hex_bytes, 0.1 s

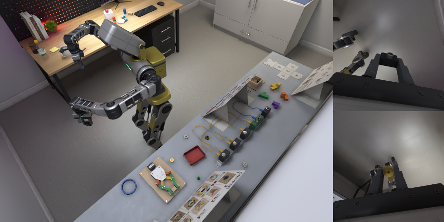R -642 956 1199, 0 100 0, -27 0 96, 25. L -591 1171 859, 0 100 0, -100 0 1, 39. Base. Camera 1303, -4 78 63, 100 5 0

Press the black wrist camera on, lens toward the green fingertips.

800800800800800800FFF800800800800800800BD18108007FF
